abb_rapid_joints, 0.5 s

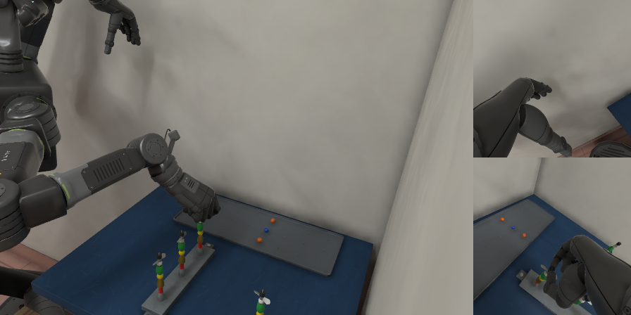R joints 103 112 -95 131 -121 69 -105, 336 -497 134, 17 16 -97, 68 -74 0, 1, tips 17 35 106, 18 56 108, 6 44 66, -10 42 58, -22 41 53. L joints 161 -10 -92 72 119 -115 105, 298 -96 469, 1 10 -99, -85 -52 -6, 96, tips 15 12 123, 21 -106 124, 4 -106 125, -13 -107 122, -28 -104 102. Torso joints 242. Base. Camera -31 -1172 693, 50 74 -45, 84 -54 6
T_ROB_R: MoveAbsJ [103.0,112.3,-95.1,130.8,-121.5,69.1,-104.8], vmax, fine, tool0;
T_ROB_R: g_MoveTo 0.5;
T_ROB_R: Set_thumb [17.4,34.7,105.8];
T_ROB_R: Set_index [18.5,56.2,108.1];
T_ROB_R: Set_middle [6.4,44.3,65.7];
T_ROB_R: Set_ring [-9.7,41.9,58.0];
T_ROB_R: Set_little [-21.5,40.6,52.8];
T_ROB_L: MoveAbsJ [160.7,-10.5,-92.2,72.1,118.5,-115.1,104.6], vmax, fine, tool0;
T_ROB_L: g_MoveTo 96.0;
T_ROB_L: Set_thumb [15.0,12.0,123.1];
T_ROB_L: Set_index [21.1,-105.7,124.2];
T_ROB_L: Set_middle [4.0,-106.2,125.3];
T_ROB_L: Set_ring [-12.5,-106.9,121.5];
T_ROB_L: Set_little [-28.1,-104.4,102.2];
Set_torso [242.1];
Set_base [0.0,0.0,0.0];

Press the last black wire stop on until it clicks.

T_ROB_R: MoveAbsJ [102.9,112.2,-94.1,130.9,-120.8,69.8,-104.9], vmax, fine, tool0;
T_ROB_R: g_MoveTo 3.8;
T_ROB_R: Set_thumb [17.4,32.7,105.8];
T_ROB_R: Set_index [18.4,58.9,108.5];
T_ROB_R: Set_middle [6.4,44.4,65.7];
T_ROB_R: Set_ring [-9.8,42.0,57.8];
T_ROB_R: Set_little [-21.2,40.6,52.7];
